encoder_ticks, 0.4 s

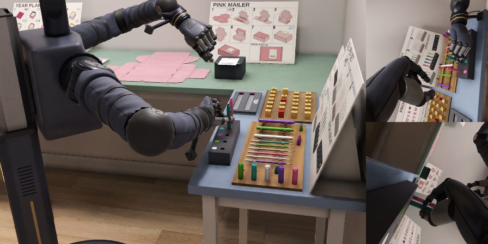R joints 67 90 -94 135 -63 -8 56, 469 -228 79, 95 8 -29, -8 100 2, 2, tips 15 35 124, 16 58 125, 7 45 63, -10 43 56, -22 42 51. L joints 95 28 -74 109 83 -52 -11, 491 -79 227, 43 -22 -87, 3 97 -23, 9, tips 15 -30 124, 15 -63 125, 6 -44 74, -10 -40 66, -21 -39 60. Torso joints 560. Base. Camera -205 -1308 615, 40 83 -39, 89 -45 -5
2815,3070,982,3588,1333,1962,2690,2,15,35,124,16,58,125,7,45,63,-10,43,56,-22,42,51,3131,2362,1202,3287,2996,1459,1926,9,15,-30,124,15,-63,125,6,-44,74,-10,-40,66,-21,-39,60,560,0,0,2048

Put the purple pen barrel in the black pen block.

2815,3070,982,3588,1337,1962,2687,5,15,31,124,16,61,125,7,44,68,-10,41,59,-22,41,55,3131,2362,1202,3286,2996,1460,1926,9,15,-29,124,15,-64,125,6,-44,74,-10,-40,65,-21,-39,59,560,0,0,2048
